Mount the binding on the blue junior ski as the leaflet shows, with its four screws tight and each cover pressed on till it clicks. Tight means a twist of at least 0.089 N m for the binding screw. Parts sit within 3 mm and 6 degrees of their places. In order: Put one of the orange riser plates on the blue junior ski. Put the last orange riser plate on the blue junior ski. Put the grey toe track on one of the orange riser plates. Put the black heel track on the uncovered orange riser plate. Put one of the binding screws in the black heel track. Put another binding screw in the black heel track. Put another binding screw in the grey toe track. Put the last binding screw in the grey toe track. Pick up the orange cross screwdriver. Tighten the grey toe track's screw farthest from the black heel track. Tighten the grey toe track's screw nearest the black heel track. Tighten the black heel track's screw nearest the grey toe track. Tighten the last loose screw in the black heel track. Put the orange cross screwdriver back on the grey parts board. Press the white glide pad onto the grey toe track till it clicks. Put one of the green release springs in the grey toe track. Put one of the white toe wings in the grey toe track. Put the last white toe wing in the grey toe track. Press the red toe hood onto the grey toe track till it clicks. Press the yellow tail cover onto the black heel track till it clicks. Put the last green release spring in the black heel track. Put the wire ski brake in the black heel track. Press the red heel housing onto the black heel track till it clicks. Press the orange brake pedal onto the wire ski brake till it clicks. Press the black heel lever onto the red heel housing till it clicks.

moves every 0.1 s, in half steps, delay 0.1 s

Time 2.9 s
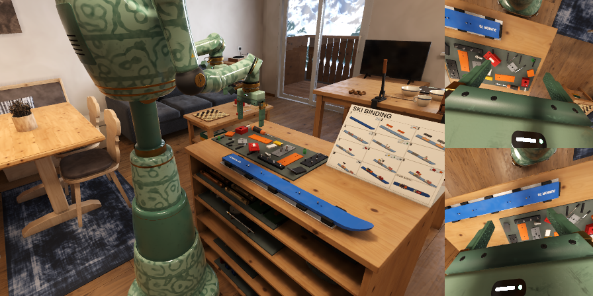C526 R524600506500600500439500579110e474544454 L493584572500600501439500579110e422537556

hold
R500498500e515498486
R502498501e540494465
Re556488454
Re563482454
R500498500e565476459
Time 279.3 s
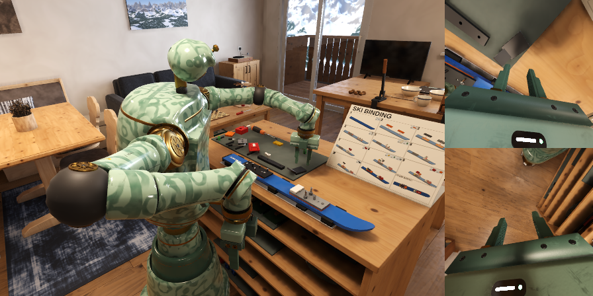C526 R502636369499600501530500595054e444559333 L582647503499600500592501460033e541587561

L539500598500466498500
L539500600502466498500
L539500600502466500500
L539500600500466500500
L538502596500466498500
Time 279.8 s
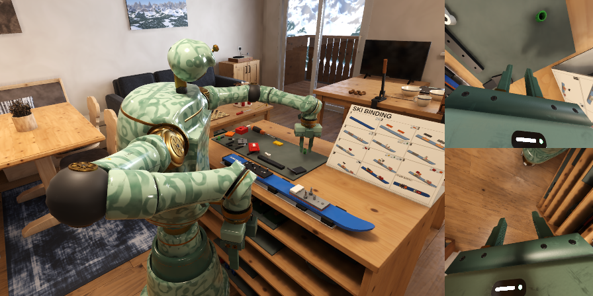C526 R502636369499600501530500595054e444559333 L593647531499600500600501491027e535586572

L536508591502468498500
L528518571502474500500
L515530538
L503530513500496498500
L500516502
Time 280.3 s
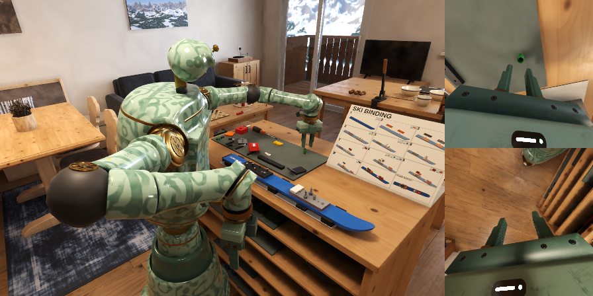C526 R502636369499600501530500595054e444559333 L600652549499600500599501513027e533588574

hold
hold
L498502508
L497508516
L496514518
L497520516
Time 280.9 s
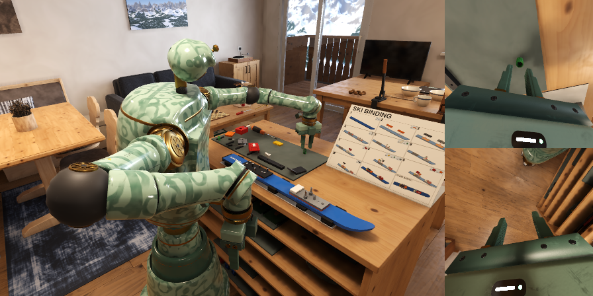C526 R502636369499600501530500595054e444559333 L599654550500600500599500514027e532590575

L496522507
L498520502
L500512500
L500504500
hold
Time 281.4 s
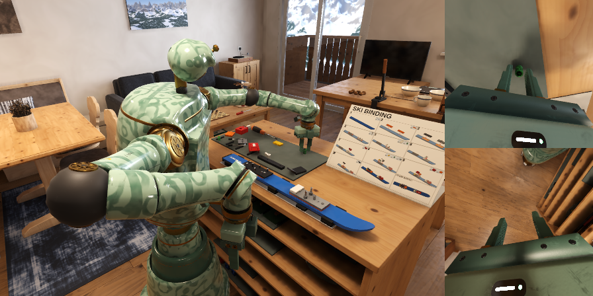C526 R502636369499600501530500595054e444559333 L599659552500600500599500514027e531592575

L498498500502500500473
hold
hold
hold
L500496500
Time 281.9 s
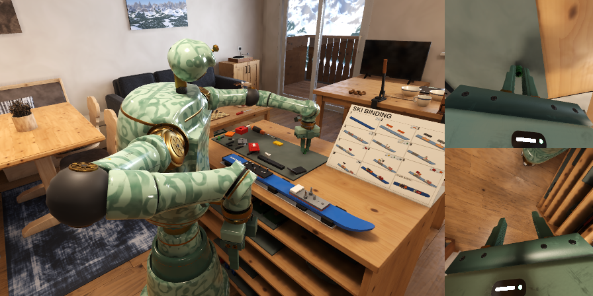C526 R502636369499600501530500595054e444559333 L599659552500600501599500514015e532592575

L500482500
L500464500
L498446500
L498434500e496464507
L497428493500502500500
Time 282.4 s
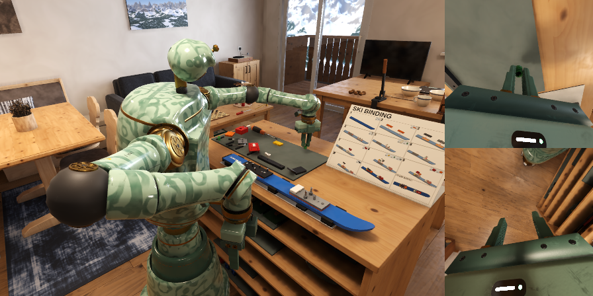C526 R502636369499600501530500595054e444559333 L599650552500600501599500514015e531589576

L496432481500506500500
L489456447500516500500
L483482415500524502500
L478496398500528502500
L477500395500530500500
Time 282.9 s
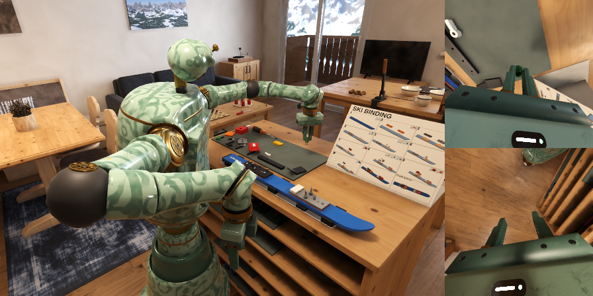C526 R502636369498600501530500595054e444559333 L596639539500600501600500500015e533582575

L477500395498530500500
L477500395498530502500
L479500396500530502500
L478500397500530500500
L476500397498528500500
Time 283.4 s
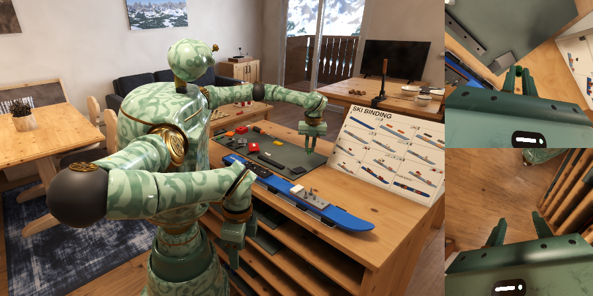C526 R502636369498600501530500595054e444559333 L590639510500600501596501472015e540583564

L476500397498528500500
L479500396500530500500e525496430
L479500396500530500500
L477500395498530500500
L476498397498530500500
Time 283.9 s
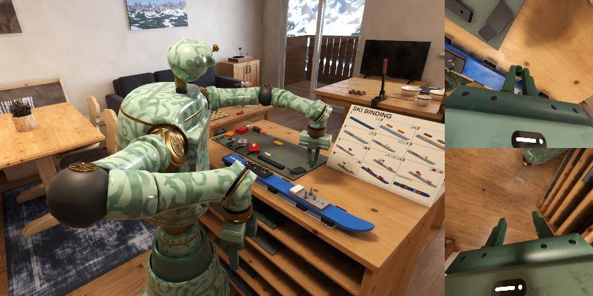C526 R502636369498600501530500595054e444559333 L584639481500600501584501446015e547583545

L478498398498528500500
L478500398498528500500
L477500401500528498500
L480502410500526498500
L487508436498518500500
